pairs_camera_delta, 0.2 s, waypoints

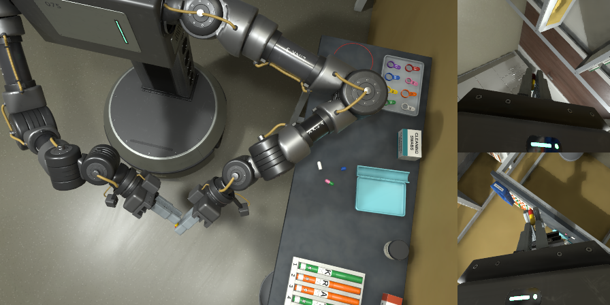R -127 150 965, 75 59 30, 3 -48 88, 9. L -114 179 981, -69 64 34, -3 43 -90, 9. Camera 1085, 0 -26 -97

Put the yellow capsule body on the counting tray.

R: position x=+0 y=+1 z=+0 rotation rx=+0.0 ry=-0.1 rz=+0.0 grip=-2 | L: position x=+0 y=-2 z=+0 rotation rx=+3.5 ry=+0.0 rz=+0.0 grip=-2
